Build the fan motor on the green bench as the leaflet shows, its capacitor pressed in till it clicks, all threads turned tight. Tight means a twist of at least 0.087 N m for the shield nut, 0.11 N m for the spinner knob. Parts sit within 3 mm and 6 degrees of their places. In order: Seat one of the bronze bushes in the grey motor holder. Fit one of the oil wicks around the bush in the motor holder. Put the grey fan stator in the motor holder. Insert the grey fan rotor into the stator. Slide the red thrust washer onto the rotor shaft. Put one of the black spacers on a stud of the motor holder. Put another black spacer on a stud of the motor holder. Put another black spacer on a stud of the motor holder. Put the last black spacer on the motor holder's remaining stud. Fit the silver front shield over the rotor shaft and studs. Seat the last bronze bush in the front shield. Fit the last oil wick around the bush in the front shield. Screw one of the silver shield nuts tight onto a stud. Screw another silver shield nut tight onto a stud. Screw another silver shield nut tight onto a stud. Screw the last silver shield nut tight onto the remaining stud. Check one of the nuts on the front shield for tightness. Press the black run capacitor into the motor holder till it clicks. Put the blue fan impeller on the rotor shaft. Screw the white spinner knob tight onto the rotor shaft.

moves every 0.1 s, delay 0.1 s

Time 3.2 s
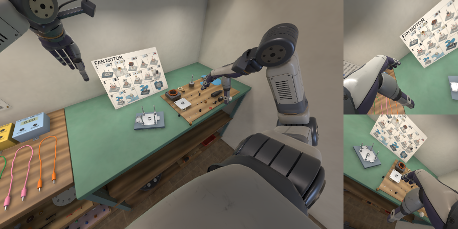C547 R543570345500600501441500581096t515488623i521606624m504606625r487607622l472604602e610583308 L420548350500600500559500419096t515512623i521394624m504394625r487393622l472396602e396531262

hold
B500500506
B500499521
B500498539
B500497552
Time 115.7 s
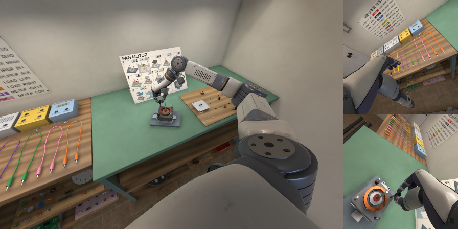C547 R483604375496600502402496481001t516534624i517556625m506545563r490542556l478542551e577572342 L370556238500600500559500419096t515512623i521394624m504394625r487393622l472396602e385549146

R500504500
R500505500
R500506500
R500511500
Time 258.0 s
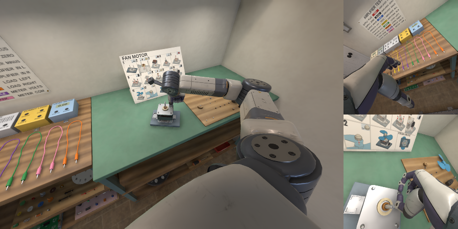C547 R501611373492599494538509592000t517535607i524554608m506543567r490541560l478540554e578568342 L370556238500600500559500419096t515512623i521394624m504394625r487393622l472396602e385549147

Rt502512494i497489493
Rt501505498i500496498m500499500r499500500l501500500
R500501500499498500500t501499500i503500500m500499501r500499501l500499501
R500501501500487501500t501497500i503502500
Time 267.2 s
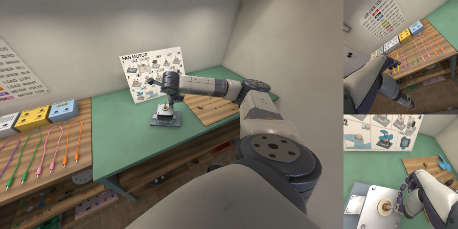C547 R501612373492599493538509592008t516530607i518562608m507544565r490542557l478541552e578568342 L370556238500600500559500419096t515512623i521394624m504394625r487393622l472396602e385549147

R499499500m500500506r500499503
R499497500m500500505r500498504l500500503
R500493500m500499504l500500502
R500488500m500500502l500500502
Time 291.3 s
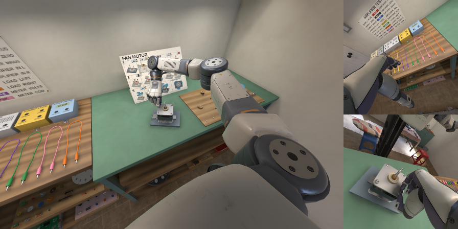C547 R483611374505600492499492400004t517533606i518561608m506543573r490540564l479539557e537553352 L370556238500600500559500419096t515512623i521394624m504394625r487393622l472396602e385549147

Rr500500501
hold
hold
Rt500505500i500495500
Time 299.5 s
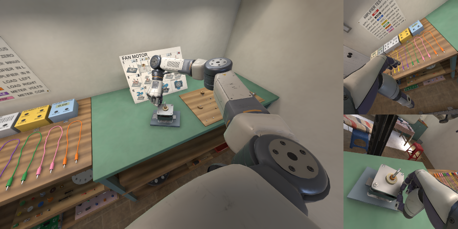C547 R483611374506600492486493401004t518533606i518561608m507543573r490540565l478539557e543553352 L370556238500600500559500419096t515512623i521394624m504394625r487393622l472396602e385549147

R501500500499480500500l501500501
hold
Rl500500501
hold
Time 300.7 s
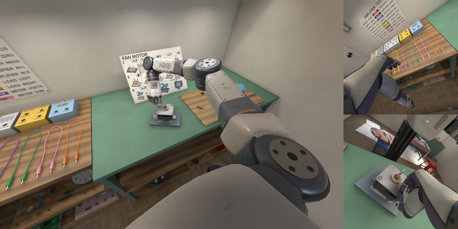C547 R483611374507599492506492401000t517535606i519556607m506544573r490540565l478539559e534553351 L370555238500600500559500419096t515512623i521394624m504394625r487393622l472396602e385549147

R500500502503549496500t501507497i501493497m500500497r500500497l501501497e547496501
R501500502504559496500t501508496i502492496m500500497r500500497
R501501502504564495500i501492496m500500497l500500498e565490493
R501501502505567495500m500500497r500500497l500500498 Le499502501
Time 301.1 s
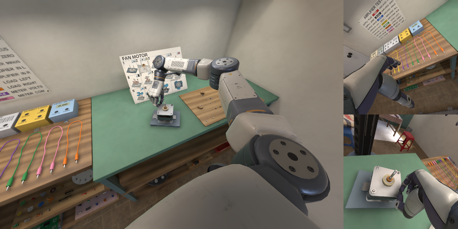C547 R483612374507599492445498416000t518535606i520556608m506544570r490540561l479540555e548552352 L370556238500600500559500419096t515512623i521394624m504394625r487393622l472396602e385549147

R501500502504565495500m501500497l500500498
R502500501504560496500e549486485
R501500501504555496500t501508497m500500497r500501497l500501498
R501500501504550497500
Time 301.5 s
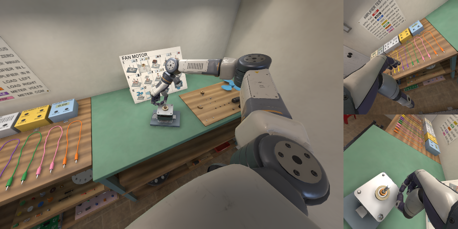C547 R483612375508599492402506482000t518536605i519555608m507544566r490540559l479540553e570548347 L370556238500600500559500419096t515512623i521394624m504394625r487393622l472396602e385550147

R501500500504546497500
R500500500503534498500m500501498r499501499l500501499e507485495
R499500500502520499500
hold
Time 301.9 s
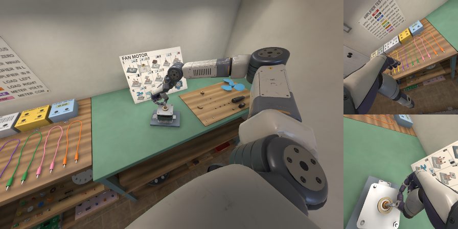C547 R483611375507599492407509535000t518536606i519555608m506544564r490541557l478542551e577542343 L370556238500600500559500419096t515512623i521394624m504394625r487393622l472396602e385549147

Ri502492495r500502499
hold
Rt501506497i502494496r500501500
R499500500t500502499i500498499r500499500
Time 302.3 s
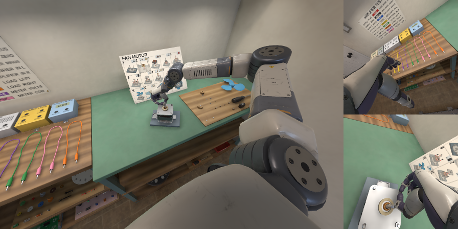C547 R483611375506599492408509538000t518536606i520555608m506545563r490543556l478542551e577541343 L370556238500600500559500419096t515512623i521394624m504394625r487393622l472396602e385549147

R499500500500496500500t500499500i499501500
R499500500499483501500t500497500i498504500r500499500
R499500500497469502500t500497500
R499500500496457503500
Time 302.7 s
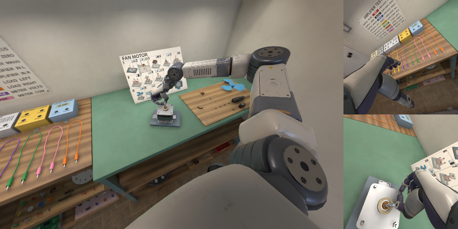C547 R483611375507599493404509526002t517534606i519557608m506545563r490542556l478542551e577541344 L370556238500600500559500419096t515512623i521394624m504394625r487393622l472396602e385549147

R499499500496452504500t500499500i500503500m500500502r500499502l500499501
R499498499496447505500t500501500m500499505r500498503
R499498498496442506500m500498507r500499506l501498505
R499499498496436506500m500499507l500499503e445511514
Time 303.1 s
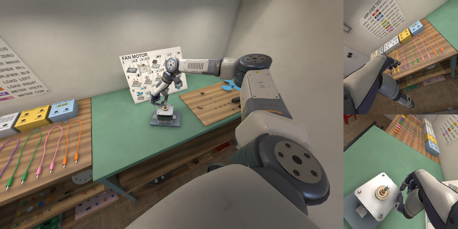C547 R483611374507599492407504464005t517533606i518561608m506544566r490540558l478541552e570548347 L370556238500600500559500419096t515512623i521394624m504394625r487393622l472396602e385549147

R499501498496433506500m500500506r500500503l501499506
R499502499496433505500r500500502
R500503498495432505500r500500502l501499504e431506503
R501502499496438504500m500500501r500500502
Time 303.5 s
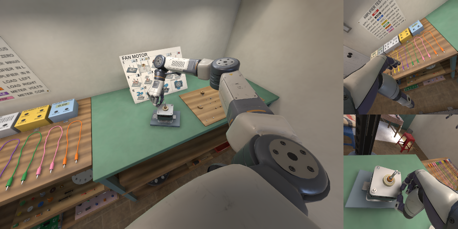C547 R483611374506600492467495406004t517533606i518561608m506544573r490540563l479540558e549552351 L370556238500600500559500419096t515512623i521394624m504394625r487393622l472396602e385549147

R501500499498460502500m500500501r500500502
R501500500499482500500t500500501r500500502
hold
hold
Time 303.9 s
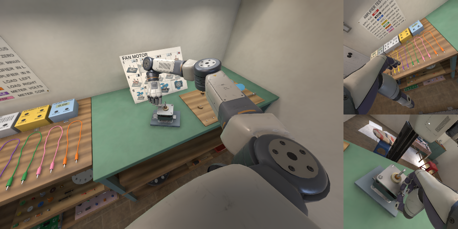C547 R483611373506599491513491401004t517533606i518561608m506543574r490540565l479539560e534553351 L370556238500600500559500419096t515512623i521394624m504394625r487393622l472396602e385549147

hold
hold
Rt500505500i500495500
hold
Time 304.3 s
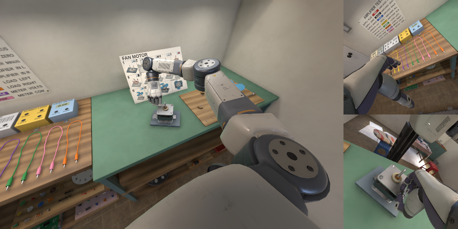C547 R483611374507599491513491401004t517533607i518561608m506544574r490540566l479539560e533553351 L370556238500600500559500419096t515512623i521394624m504394625r487393622l472396602e385549147

Rt500500499i500495500
R500500500501502500500i501495500
R500500499501506499500t501500498i501498498
R500500500501514499500t501505497i501496497m500500498r500500498l500501498
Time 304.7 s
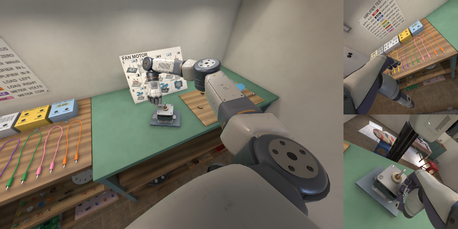C547 R483611374507599492511491401001t517534606i519556609m506544574r490540566l479539560e533553351 L370556238500600500559500419096t515512623i521394624m504394625r487393622l472396602e385549147

R500501501502528498500t501509496i501494495m500500497r500500497l501500497
R500501502503542497500e538497502
R500500502504554495500i501493497m500500497r500500497l501500497
R501500502504562495500m500500497r500500497e561491496 Le502498499
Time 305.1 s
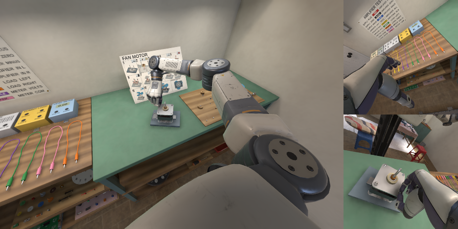C547 R483612374507599493472495404000t518535606i519556607m507544571r490540563l479539557e541554352 L370556238500600500559500419096t515512623i521394624m504394625r487393622l472396602e385550147

R501501502504565495500m500500497l500500498
R501501502504567495500m500500497r500500497l500500498
R502501502504563495500e554487485
R502501501504559496500i502492496m500500497r500501497l500501498 Le498503502
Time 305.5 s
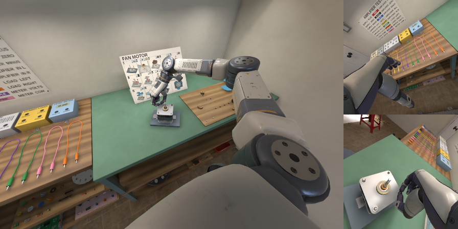C547 R483612375508599492410504457000t518535606i519556607m507544568r490540560l479539554e563550349 L370556238500600500559500419096t515512623i521394624m504394625r487393622l472396602e385549146

R501501501504552497500e530477487
R501501500504547497500m500500497l500501498
R501501500503540497500m500501498r499501498
R501501499502527498500
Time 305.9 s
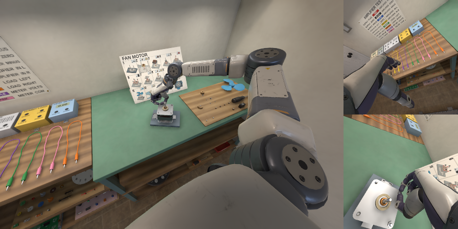C547 R483611375507599492403508522000t518535606i520556608m507544564r490541558l479540552e576543344 L370556238500600500559500419096t515512623i521394624m504394625r487393622l472396602e385549147

R500501499
Rm500501499r500502499l500501499
hold
hold
Rt501504498i500496498r499500500
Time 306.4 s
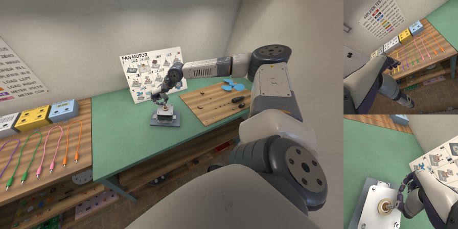C547 R483611375506599492408509538000t518535606i520556608m507545563r490543556l478542551e577540343 L370556238500600500559500419096t515512623i521394624m504394625r487393622l472396602e385549146

R500501499500497500500t500501500i500499500m500499501r500499500l500499501
R500501499499484501500t500498500i500502500
R499501499498469502500t500497501i500503500
R499500500498458503500
R499499500497452504500t500498500
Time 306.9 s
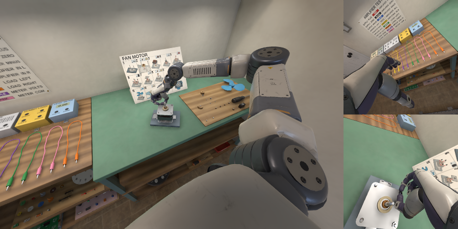C547 R483612375507599492402508520002t517534606i520557608m507544564r490542556l478541551e577542344 L370556238500600500559500419096t515512623i521394624m504394625r487393622l472396602e385549147

R499498500497448504500t500501499i499502500m500500502r500499502l501500502
R499498499496442505500i499502500m500499506r500499506l501500503e456514515
R499499498495437506500t500501500i499502500m500500506r500500505l501499503
R499501498495433506500i499501500m500500506r500499503l500499505e435511513
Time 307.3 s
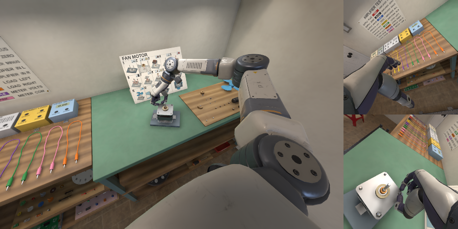C547 R483611374507599493410503456004t517533606i519560608m507544566r490541558l478540553e566549348 L370556238500600500559500419096t515512623i521394624m504394625r487393622l472396602e385549147

R499502498495431506500m500500505r500500502l500499504
R500502499496432505500r500500502l500499504e431505503
R501501498496436504500m500500503r500500502l500500502
R501500499498457502500r500500502
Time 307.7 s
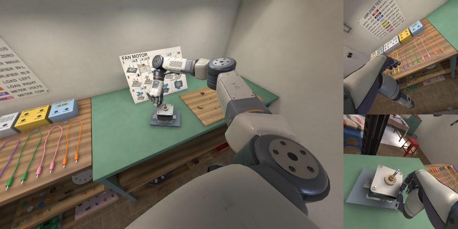C547 R483611374505600492476493403004t517533606i518561608m507544573r490541562l478539558e543553352 L370556238500600500559500419096t515512623i521394624m504394625r487393622l472396602e385549147

R501500500499480500500r500500502l501500501
Rr500500502
hold
hold
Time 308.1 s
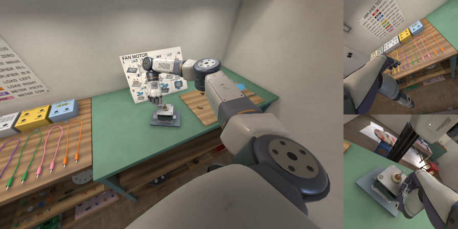C547 R483611374506599491514491401004t517533606i518561608m507544574r490541565l479539559e533553351 L370556238500600500559500419096t515512623i521394624m504394625r487393622l472396602e385549147

Rt500505500i500495500
hold
R500501500t500502500i500495500
R500501500500501500500t500498500i500495500
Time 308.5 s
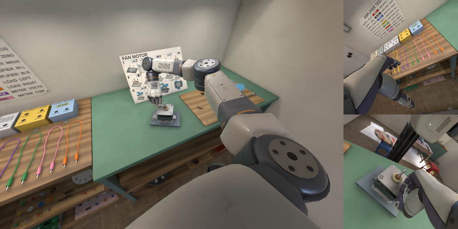C547 R483611374507599492514491401000t517535607i518557608m507544574r490541565l479539560e533553351 L370556238500600500559500419096t515512623i521394624m504394625r487393622l472396602e385549147

R500501499501506499500t500500499i500498499
R500500500501514499500t501504497i501496497m500500497r500500498l500500498
R500501501502528498500t501509495i501494495r500500497e524497502
R500501502503542497500m500500497l501500497
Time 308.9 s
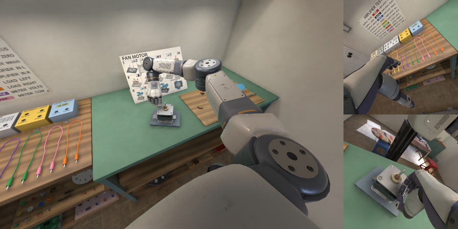C547 R483611374507599492507492401000t517534606i519555608m507544574r490541565l479539559e534553352 L370556238500600500559500419096t515512623i521394624m504394625r487393622l472396602e385549147

R500500502504555495500t501509496i502492496m500500497r500500497e552493500 Le502499499
R500500502504562495500m500500497r500500497l501501497
R501500502504566495500m500500497e566489491
R501500502505566495500m500500497r500500497l500500498
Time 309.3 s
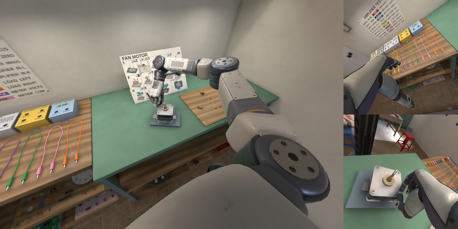C547 R483612374508599493446498416000t518535606i520556608m507544570r490541561l479539556e551551351 L370556238500600500559500419096t515512623i521394624m504394625r487393622l472396602e386549146

R502500501504562496500m500500497l500500498
R501500501504558496500m500500497r500501497l500500498e544486485
R501500501504552497500 Le497502502
R501500500504548496500i500492496m500500497l500501498
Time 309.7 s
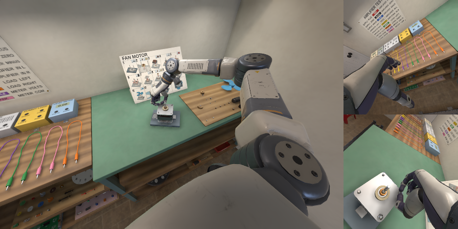C547 R483612375508599492402506482000t517536606i520555608m507544566r491541558l479540553e572547346 L370556238500600500559500419096t515512623i521394624m504394625r487393622l472396602e385549146

R500500500503542497500
R500500500502528499500m500501498r499501499e505487496
hold
Rr499501499l500501499
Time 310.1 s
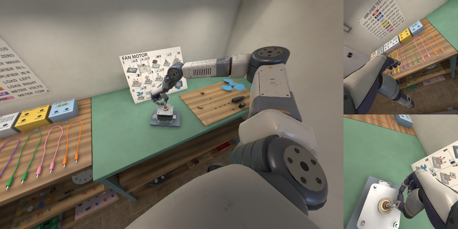C547 R483611375507599492407509535000t517536606i519555608m507544563r490542557l479541552e577541343 L370556238500600500559500419096t515512623i521394624m504394625r487393622l472396602e385549147

R499500501
hold
Rt501504498i501496497
R500500501t500501500i500501500l500499501
R500500501499491500500t500498500i500502500
R499500500498476501500t500496502i499504500
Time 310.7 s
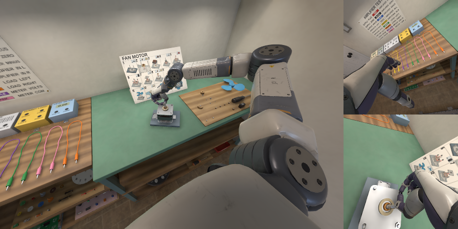C547 R483612375506599492408509537000t517535606i519555608m507545563r490542556l478541551e577540343 L370556238500600500559500419096t515512623i521394624m504394625r487393622l472396602e385549147

R499500500498462502500
R499499499497454504500t500498500
R499498499496451505500t500501499i500503500m500499503r500499502l501500502
R499498499496445505500m500499506r500499504l501499504
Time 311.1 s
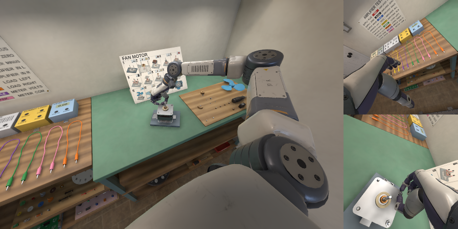C547 R483611375508599492400508498005t517532607i518558608m507545563r490542556l478541552e574545345 L370556238500600500559500419096t515512623i521394624m504394625r487393622l472396602e385549147

R499499499496439505500l501499503e450514515
R499501498496434506500t501500500m500500506r500499506l501499505
R499502498495433506500m499500506e431510511
R500502498495433505500r500499505l500500504
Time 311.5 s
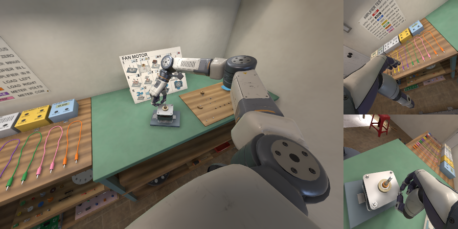C547 R483611374507600493430499429004t517533606i518561608m507544569r490541561l478539555e558551350 L370556238500600500559500419096t515512623i521394624m504394625r487393622l472396602e385549147

R501501499496433505500r500500502l500500502e433503502
R501501499497448503500m500500501r500500502
R501500500499471501500
R501500500
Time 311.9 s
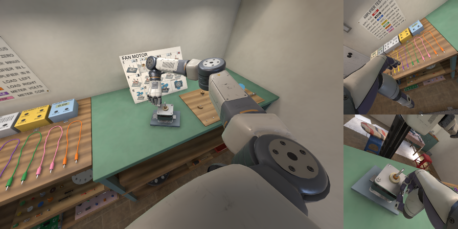C547 R483611373505599491504491400005t518533606i518561608m506544573r490540565l478539559e536553351 L370556238500600500559500419096t515512623i521394624m504394625r487393622l472396602e385549147

hold
R501501500500500499500
hold
hold
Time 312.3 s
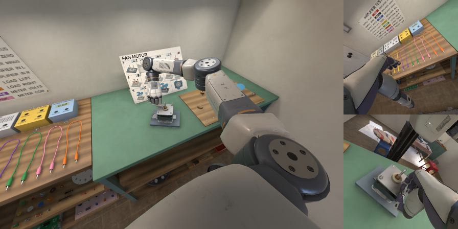C547 R483611373506599492513491401005t518533606i518561608m506544574r490540566l478539559e533553351 L370555238500600500559500419096t515512623i521394624m504394625r487393622l472396602e385549147

Rt500505500i500495500m500500501
R500500500
R500500500500501500500t500499500i501495500
R499500500500502500500t500498500i501494500
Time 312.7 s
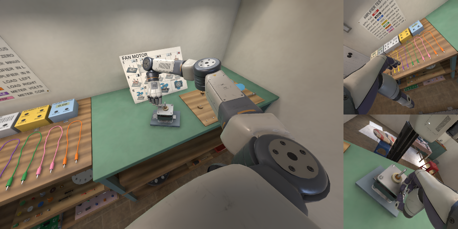C547 R483611374507599492512491401001t517535607i518558608m506543574r490540566l478539559e533553351 L370556238500600500559500419096t515512623i521394624m504394625r487393622l472396602e385549147

R499500500501506499500i500499499
R500500500501513499500t500503498i500497497m500500499r500500499
R500500501502528498500t501507497i501494496m500500497r500500497l501500497
R500501502503542497500i501495497e539497502
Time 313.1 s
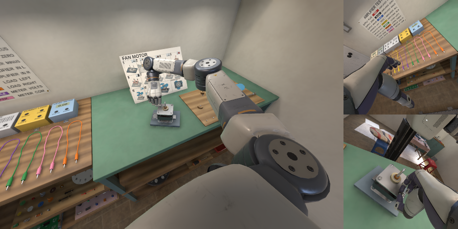C547 R483611374507599492505492400001t517533606i519555608m506543574r490540566l478539559e535553352 L370556238500600500559500419096t515512623i521394624m504394625r487393622l472396602e385550147

R500501502504554495500m500500497r500500497
R501501502504561495500t500506497i501494497m500500497r500500497l501501498e560491495
R501501502504566495500t500507496i501493496m500500497l501501498
R502500502505566495500m500500497r500500497l500500498
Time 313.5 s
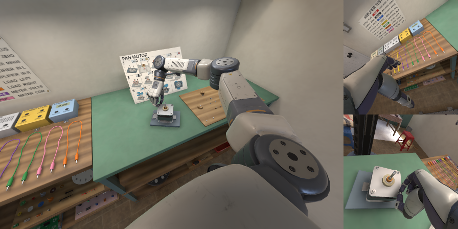C547 R483612374508599493445498417000t518534606i519555607m506544571r490540562l479539556e551552351 L370556238500600500559500419096t515512623i521394624m504394625r487393622l472396602e385549147

R502501502504562495500m500500497r500501497l500500498e554487485
R502501501504557496500t501507497m500500497l500500498
R502501501504553497500m500500497r500501497l500501498
R502501500504547497500e522481489
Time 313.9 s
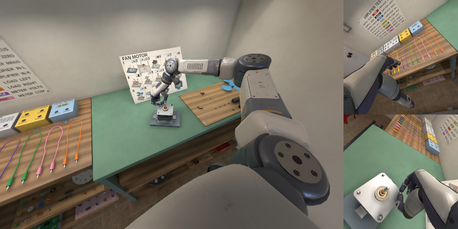C547 R483612375508599492402507483000t518535606i519556607m506544567r490541559l479540554e571547347 L370556238500600500559500419096t515512623i521394624m504394625r487393622l472396602e385549147

R501501500503541497500m500501497r500501498l500501498
R501500500502527498500
hold
R500501499501503500500r500501499l500501499
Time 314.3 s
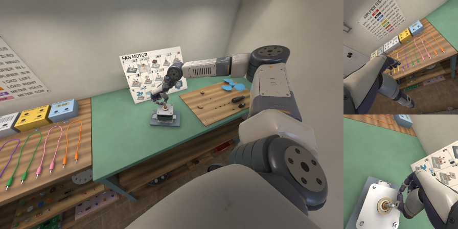C547 R483611375507599492407509535000t518535606i519556607m506544563r490542557l478541551e577540343 L370556238500600500559500419096t515512623i521394624m504394625r487393622l472396602e385549147

Rt501508496i502491495
R500501499500500500500
Rt500504498i501495498
Rt499500500i499500500l500499500
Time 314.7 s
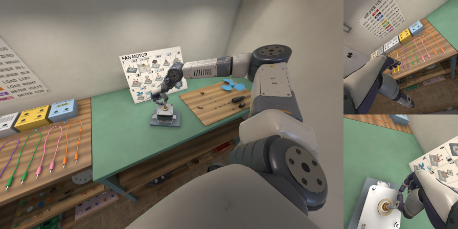C547 R483611375506600492408509538000t518535606i519555608m506545563r490543556l478542550e577540343 L370555238500600500559500419096t515512623i521394624m504394625r487393622l472396602e385549147

R500501499499491500500t500498500i499502500r500499500
R500500499498476501500t500497501i499503500
R499500500498462503500
R499499500497454504500t500499500
